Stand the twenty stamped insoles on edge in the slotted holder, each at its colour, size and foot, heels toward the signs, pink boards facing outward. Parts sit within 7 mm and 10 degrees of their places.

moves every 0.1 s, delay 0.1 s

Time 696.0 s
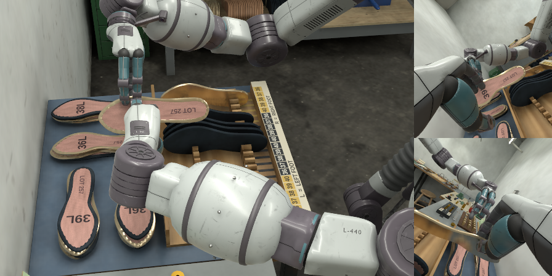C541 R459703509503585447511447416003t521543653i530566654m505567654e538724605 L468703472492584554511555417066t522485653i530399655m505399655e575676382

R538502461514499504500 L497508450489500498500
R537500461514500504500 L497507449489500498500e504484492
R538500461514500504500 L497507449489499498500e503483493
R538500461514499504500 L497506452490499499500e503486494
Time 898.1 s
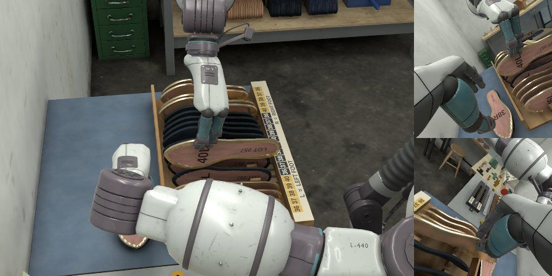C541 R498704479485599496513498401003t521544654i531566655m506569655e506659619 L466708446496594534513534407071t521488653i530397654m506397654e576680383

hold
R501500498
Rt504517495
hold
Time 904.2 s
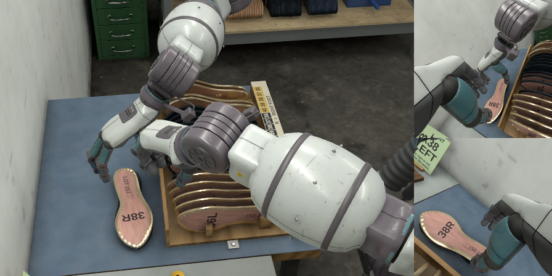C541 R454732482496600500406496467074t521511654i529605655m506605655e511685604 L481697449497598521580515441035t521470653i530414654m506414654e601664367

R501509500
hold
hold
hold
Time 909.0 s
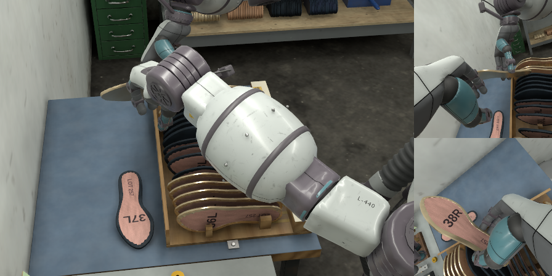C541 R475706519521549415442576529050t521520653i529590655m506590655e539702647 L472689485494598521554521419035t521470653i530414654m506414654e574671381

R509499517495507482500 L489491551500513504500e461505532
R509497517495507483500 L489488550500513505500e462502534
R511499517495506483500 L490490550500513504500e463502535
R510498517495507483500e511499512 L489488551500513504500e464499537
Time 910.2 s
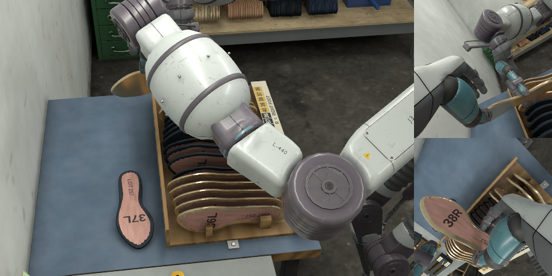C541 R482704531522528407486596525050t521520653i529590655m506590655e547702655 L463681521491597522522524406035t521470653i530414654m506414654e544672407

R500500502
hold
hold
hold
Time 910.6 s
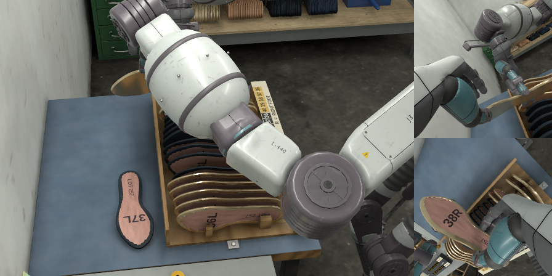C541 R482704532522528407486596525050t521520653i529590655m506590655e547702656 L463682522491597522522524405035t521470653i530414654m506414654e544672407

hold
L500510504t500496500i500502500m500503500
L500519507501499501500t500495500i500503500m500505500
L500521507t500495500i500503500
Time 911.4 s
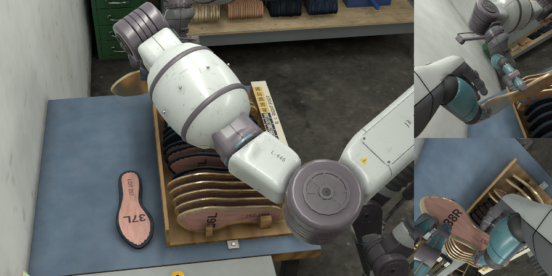C541 R482704532522528407486596525050t521520653i529590655m506590655e547702656 L463690525490597523523525406022t522462653i530419654m506422654e545677409

Lt500496500m500505500
Lt500496500i500504500m500505500
L500500500t500496500i500504500m500505500
Lt500496500i500504500m500505500
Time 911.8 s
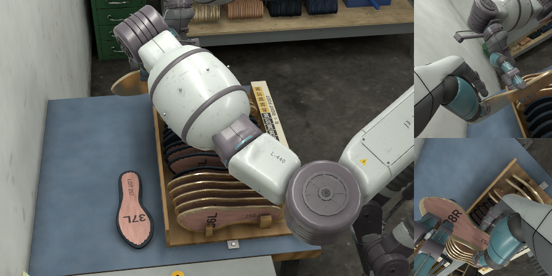C541 R482704532522528407486596525050t520520653i529590655m506590655e547702656 L463692525490597523523525406011t522458653i530423654m506428654e545678409

Lt500496500i500504500m500505500
Lt500501500i500504501m500500499
Li500504500m500499499
Li500505500
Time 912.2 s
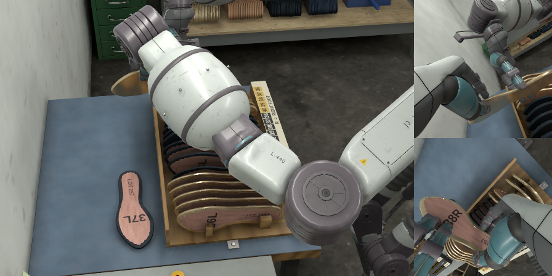C541 R482704532522528407486596525050t520520653i529590655m506590655e547702656 L462692525490597523523525406008t522457654i530428655m506431655e545678409

L500500499i500506500
Li500505500
Lt500493498i500503498m500501499
R500500500 Lt501486496i499505497m500503499
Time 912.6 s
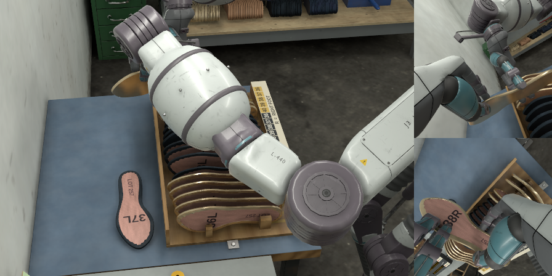C541 R482704532522528407486596525050t520520653i529590655m506590654e547702656 L463692525490597523523525406007t522459654i530433655m506430654e545678409

Lt501481494i499509496m500505498
Rt501512499i500492499m500495499 Lt501484495i499510496
Rt500501500i500501500m500499500 Li500511496
Rt500499500m500501500
Ri500501500
R499498508i500501500m500501500
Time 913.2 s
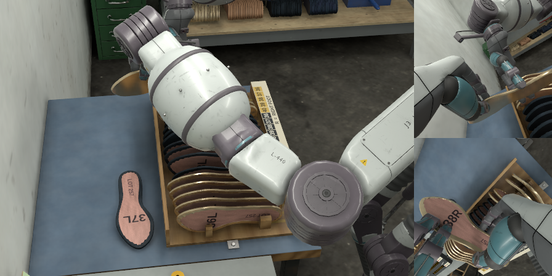C541 R482704532522528407486596525054t520517653i529592655m506591655e547702656 L463692525490597523523525406003t521455653i530432655m506431654e545678409

R496493523t500499500i500501500m500501500
R497490538500501500500t500496500i500505500m500505500
R502491547t501494500i500509500m500510500
R513495549500501500500i500509500m500510500 L508503510498501500500
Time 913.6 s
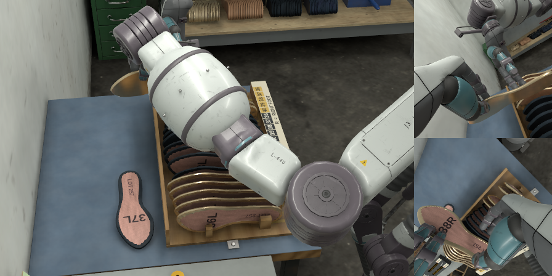C541 R481701542522528406486596525059t520515653i529595655m505594655e550699661 L462692525490597523523525406003t522455653i530432655m506431654e545678409

R523499547500502500500t501498500 L520508525495502501500
R530502545499502500500t500501500 L529512538493503502500e489497513
R532503545499502500500t500501500 L532513542493503503500e487497516
R531503544 L532513541493503503500
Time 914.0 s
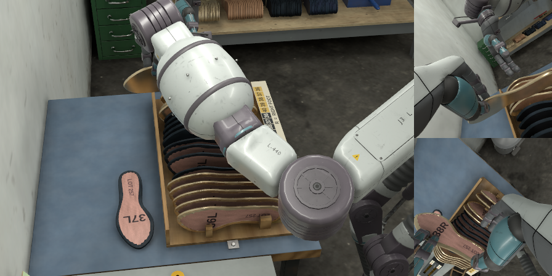C541 R490701562519527406486596525070t521513653i529602655m505603655e565692677 L470696536489598517520519404003t522455653i530432655m506431654e543677412

R529503541500501500500 L531513539493503502500
R526502536500502500500 L527511534493503502500
R521502529 L521510527495502501500
R516501523 L516507521497502501500
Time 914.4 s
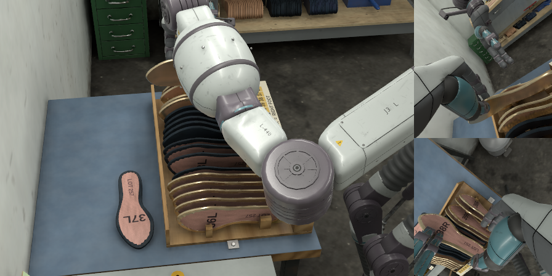C541 R501702579515527405487596525069t521513653i529602655m505603655e585676693 L482701551486599507516509402003t522455653i530432655m506431654e537677420

R514501519499500499500 L513507517497501501500
R513501518e518438516 L513505517497501501500
R512501517500501500500e509418512 L509504512
R510501516e503411506 L504501506499501500500e498500504
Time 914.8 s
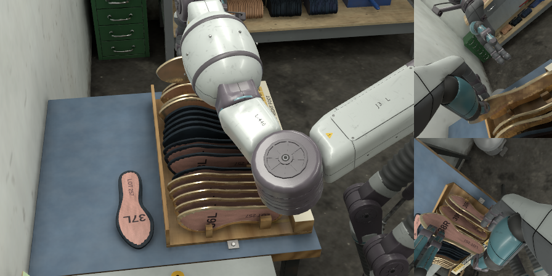C541 R506702587515526405487596524069t521513653i529603655m505603655e594656700 L487704558485599503514505401003t522455653i530432655m506431654e534678426

R510502513e499421499 L501501500e499498500
R509501512500501500500
R509500514
R510501516
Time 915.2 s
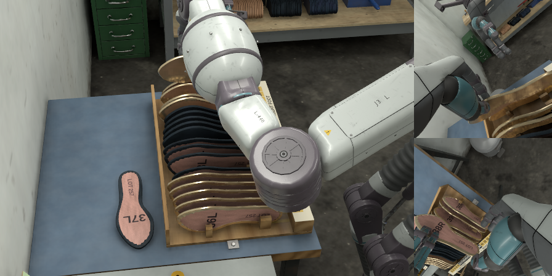C541 R510703592514526404487596524069t521513653i529603655m505603655e594624701 L488704559485599503514505401003t522455653i530432655m506431654e533677427

R509501514
R505501508500501500500
hold
hold
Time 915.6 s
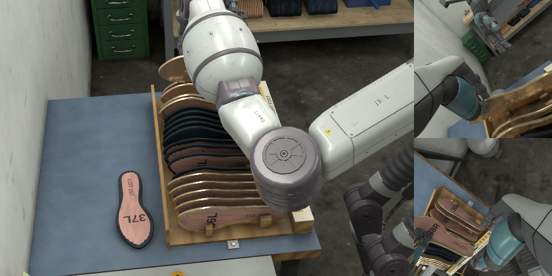C541 R513703597513526404487596524069t521513653i529603655m505603655e597613700 L488704559485599503513505401003t522455653i530432655m506431654e533677427

hold
Lm501505498
hold
R501499499
hold
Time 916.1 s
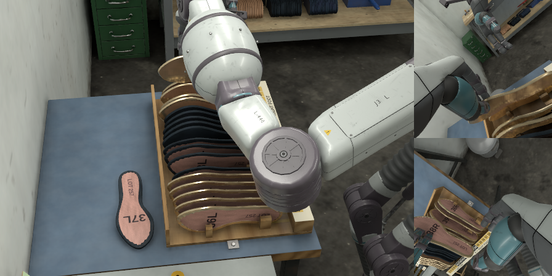C541 R513703597513526404487596524069t521513653i529603655m505603655e597613700 L488704559485599503513505401003t522455653i530432655m506431654e533677427

hold
hold
Rt500502500i500498500m500497500 L504502501499499505500
Rt500506500i500495500m500494500 L507504501498498509500
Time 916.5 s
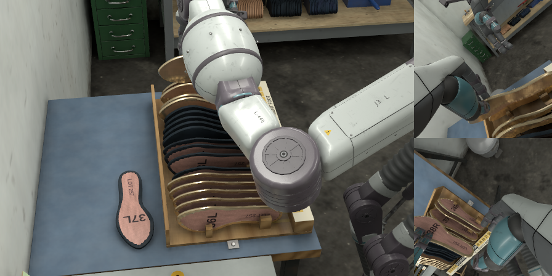C541 R513703597513526404487596525069t521513653i529603655m505603655e597613700 L488704559485599503513505401003t522455653i530432655m507431654e533677427

Rt500509500i500492500m500491500 L510505502498498511500
Rt500511500i500490500m500489500 L509506501498498511500
Rt500511500i500489500m500493500 L506515501
Rt500508500i500494500m500494500 L502525500
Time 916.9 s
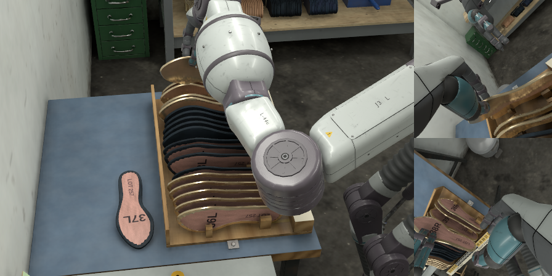C541 R513703597513526404487596524052t521521653i529594655m505593655e597613700 L490706559471596499516504401003t522455653i530432655m507431654e534678426

Rt500503500i500495500m500496500 L500526500500500500500
Rt500499500m500498500 L500520500
Rt500504499i500495499m500497499 L500514500500501501500t502486495m500506497
Rt500502500i501500500m500499500 L501513500500502500500
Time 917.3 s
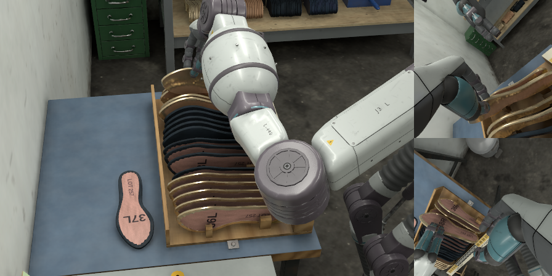C541 R513703597513526404487596525038t521528653i529586655m506587655e597613700 L490715559470595499516504401003t522455653i530432655m507431654e536683426

L500512500
Ri500502500 L500513500
L500514500
L500513499
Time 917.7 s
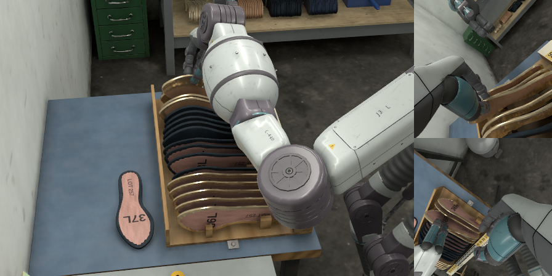C541 R513703597513526404487596525036t521530653i530586655m506586655e597613700 L491720559469595499514504401003t522455653i530432655m506431653e538686426

L500508499
hold
hold
Lt502489497i499508497m500504498
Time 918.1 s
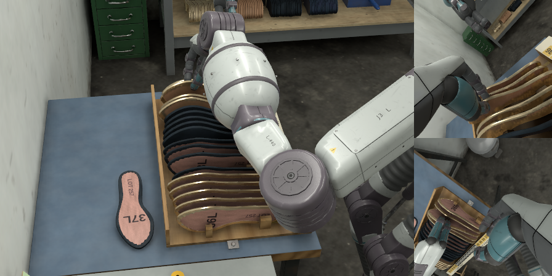C541 R513703597513526404487596525036t521530653i530586655m506586655e597613700 L491724559470595499515504401003t522455653i530432655m506431653e539688425

Lt501496499i500503499m500501499
Lt500501500i500499500m500499500
hold
Lt500501500i500499500m500499500
R499500499500500501500 Li500499500m500499500
R493499495500496506500 Lt500503500i500497500m500497500
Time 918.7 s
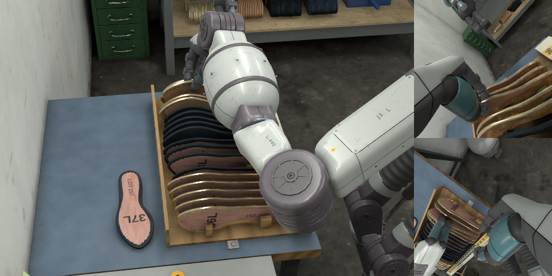C541 R513703597513526404487596524036t521530653i530586655m506586655e597613700 L491724559470595499515504401007t522457653i530430655m506430654e539688425

R486498491499492512500 L500498500t500507500i500492500m500493500
R483498489498490515500 L500484501t500510500i500488500m500490501e495489499
R483498488498489516500 L498471499500499500500t500511500i500487500m500488501e492482498
R483498488498490517500 L493469488501493500500t500511500i500488500m500488500
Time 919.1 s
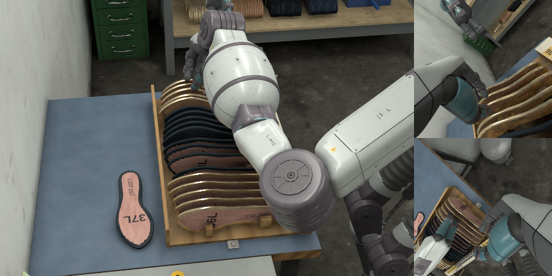C541 R508702594518527405472594521036t521530653i530586655m506586655e596622701 L491722559470595499515504401020t522464653i530423655m506423654e538686425

R483499488498490517500 L489480475502487498500t500511500i500489500m500488500
R483497487498490516500 L485491466502483498500t500512500i500489500m500489500
R483497486499490516500 L483500464502481498500t500512500i500489500m500489500
R483497487498490516500 L483506464502481498500t500512500i500489500m500489500
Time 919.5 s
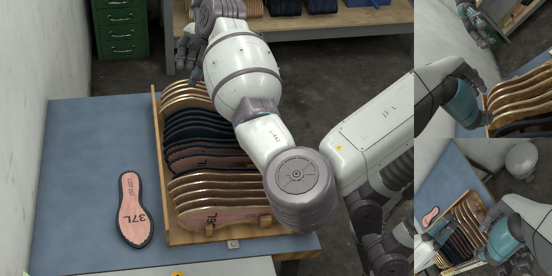C541 R502702589526529408448585512036t521530653i530586655m506586655e595641702 L487712551471596497530506405049t521477653i530407655m506407654e540683420

R483498488498490516500 L483505464503481498500t500511500i499489500m500489500
R483498488498490516500 L484505464503481498500t500507500
R483497487498490517500 L484505464502481498500t500502500e515503482
R483497487498491517500 L484506464502481498500i500499500e513501484
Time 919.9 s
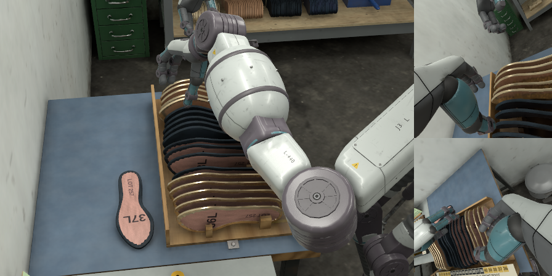C541 R495701584532533411429571501036t521530653i530586655m506586655e592661699 L481714535476597494555508417076t521491653i530394655m506394654e547686411

R483497487498491516500 L483505464502480498500
R484498486498490516500 L483505463502480498500
R483497486498490516500 L483504464502481498500
R484498486499490516500 L483505464502481498500
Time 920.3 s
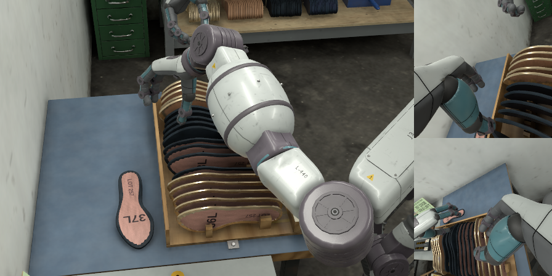C541 R489700578536539415415552487036t521530653i530586655m506586655e587676694 L474716520482598491576509436077t521490653i530393655m506393654e553687405

R484497485499490516500 L483505464502481498500
R484497484498490516500 L484506463502481498500
R484497483498490516500 L483505463502481498500e509499491
R485497482498490516500 L484505464502481498500e507498492
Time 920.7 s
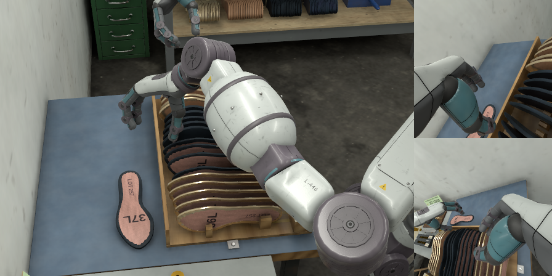C541 R482699572539545420409531473036t521530653i530586655m506586655e580689686 L468719504488599491591508459077t521490653i530393655m506393654e558689401

R485498482498490516500 L483504463502481498500
R485498480498490516500 L484506464502481498500
R484497479498490516500 L483505464502481498500
R485497478498490516500 L483506463502481498500
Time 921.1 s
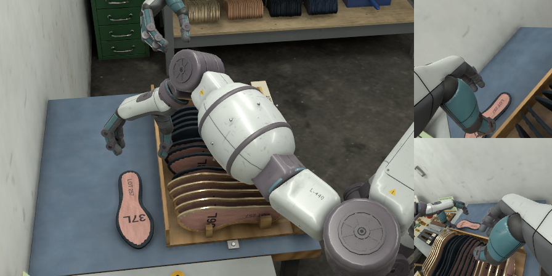C541 R476698564539552424409508459036t521530653i530586655m506586655e572699676 L462721489493600493599505486077t521490653i530393655m506393654e561689399

R485497477498490516500 L484509465501482498500
R486497475499491517500 L489520474501486499500e504505500
R486497473499491516500 L493528485500491500500e505508501
R486497472498490516500 L497522493500496500500
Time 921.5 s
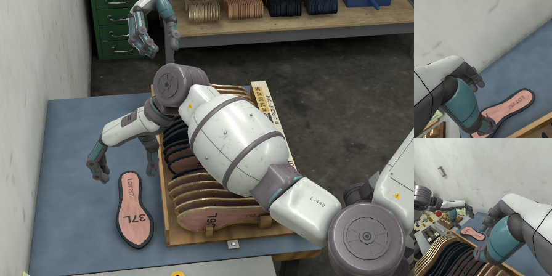C541 R470697554537559428417486446036t521530653i530586655m506586655e563707665 L456725475498600495599502511077t521490653i530393655m506393654e563690398

R486497471498489516500
R487498471498490516500
R487497470498490516500
R487498470499490516500
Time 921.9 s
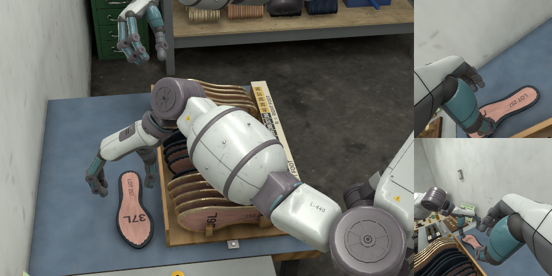C541 R465696542533565431431467435036t521530653i530586655m506586655e554712652 L455730474499600495599502514077t521490653i530393655m506393654e564692398

R486497470499490517500
R486498471498491516500 L500501500
R487498471498490516500
R487497471499490516500
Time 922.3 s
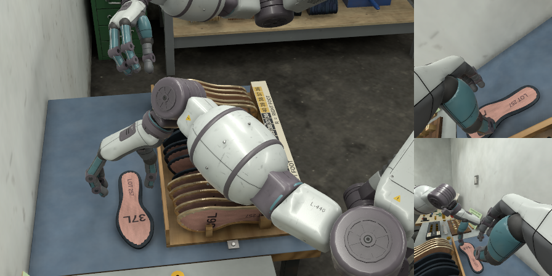C541 R459695530528570434451451428036t521530653i530586655m506586655e545715638 L455731474498600495599502514077t521490653i530393655m506393654e564692398

R487497471499490516500
R486498471498490516500
R486498471498490517500
R487497471499490517500
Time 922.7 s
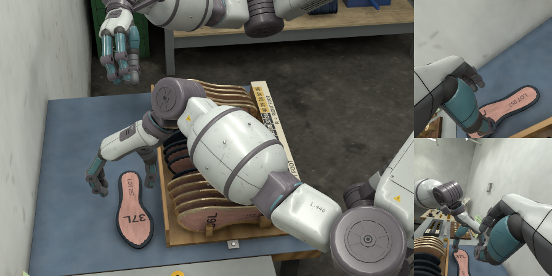C541 R454694518521573435475440424036t521530653i530586655m506586655e536714624 L455731474498600495599502514077t521490653i530393655m506393654e564692398

R488497473499491515500
R492498482499495509500
R497500493500498504500e495496497
hold
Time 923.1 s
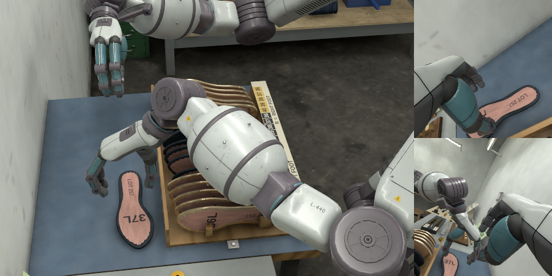C541 R449694507514575435497435424036t521530653i530586655m506586655e529712613 L455731474498600495599502514077t521490653i530393655m506393654e564692398

hold
hold
hold
hold
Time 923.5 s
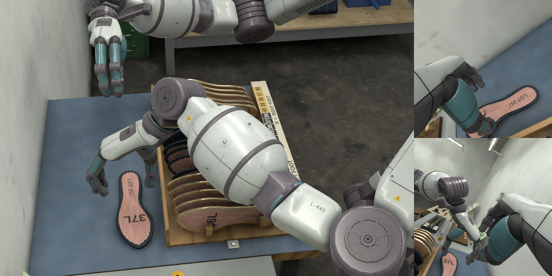C541 R449694507513575436498435424036t521530653i530586655m506586655e529711614 L455731474498600495599502514077t521490653i530393655m506393654e564692398

hold
R500500500 L500500500
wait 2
R494500488499496506500
R490499478499493511500
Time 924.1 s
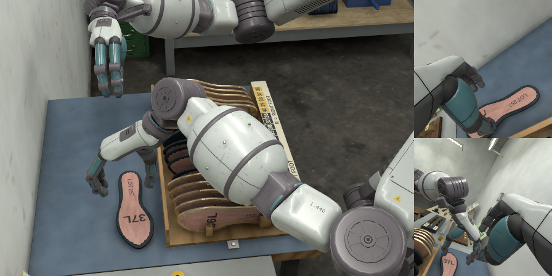C541 R449694507513575436498435424036t521530653i530586655m506586655e529711614 L455731474498600495599502514077t521490653i530393655m506393654e564692398

R492498480499494509500
R497499492500498504500
L500500500
hold
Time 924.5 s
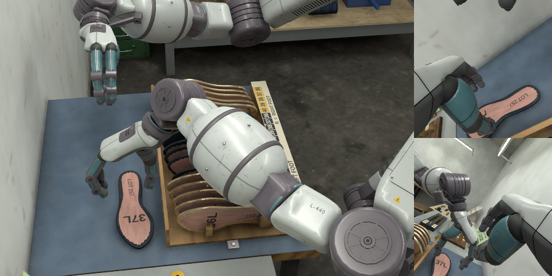C541 R446694500510575435510434425036t521530653i530586655m506586655e525709607 L455731473498600495599502514077t521490653i530393655m506393654e564692398

hold
hold
L501503499500499500500
L502506500
